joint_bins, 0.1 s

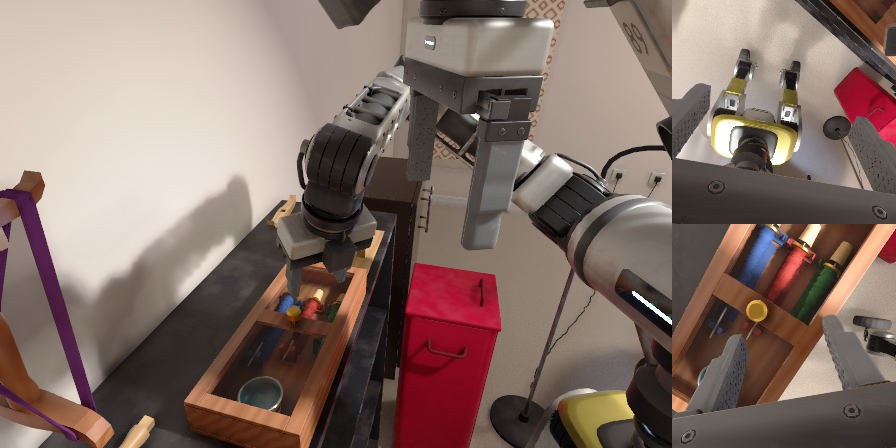R joints 129 35 -114 106 105 -97 132, 426 -203 143, 10 -33 -94, -94 -34 1, 60. L joints 153 2 -113 68 -26 102 -121, 341 -22 346, 0 0 -100, 0 -100 0, 110. Torso joints 481. Base. Camera 464 246 469, -12 -88 -47, -99 14 0

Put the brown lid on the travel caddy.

done
